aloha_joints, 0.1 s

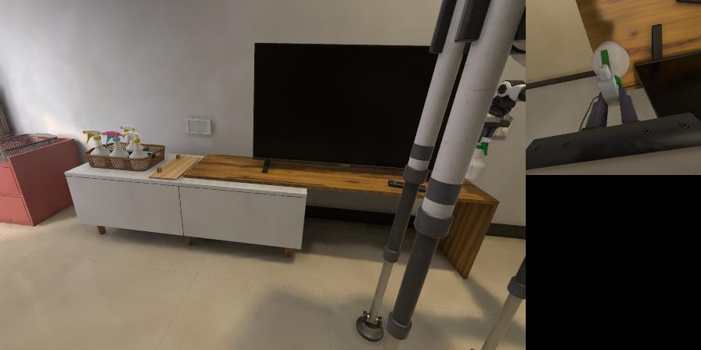R joints 77 58 -88 105 57 -85 7, 734 -152 651, 25 7 -97, -30 95 0, 19. Torso joints 535. Base. Camera -673 284 905, 85 37 -38, 41 -91 3
[1.352, 1.014, -1.541, 1.839, 0.999, -1.477, 0.127, 0.17, 0.535, 0.000, 0.000, 0.000]

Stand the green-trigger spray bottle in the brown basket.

[1.462, 1.001, -1.611, 2.009, 0.984, -1.519, 0.194, 0.00, 0.535, 0.000, 0.000, 0.000]
